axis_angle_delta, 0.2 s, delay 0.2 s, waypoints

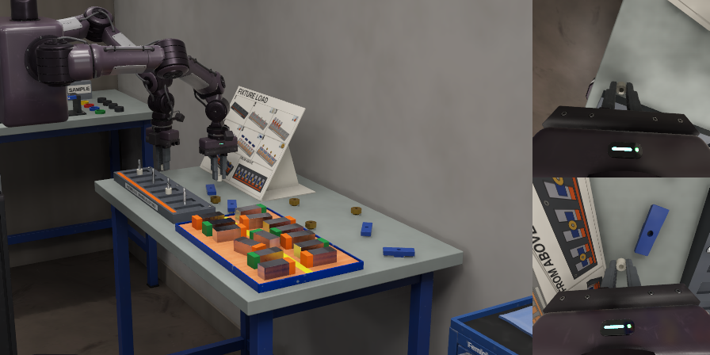R 594 -82 20, 0 0 -100, -100 -1 0, 16. L 491 115 18, 0 -1 -100, 35 -94 1, 17. Base. Camera -495 -2339 744, 47 84 -28, 87 -49 0

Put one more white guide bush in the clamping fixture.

right position: -5.1 -4.7 5.5; rotation: 0.43 0.85 -0.29 0.1; gripper: 0.0
left position: -3.6 -5.7 5.8; rotation: 0.00 0.02 1.00 11.5; gripper: 0.0
base: 0.0 0.0 0.0
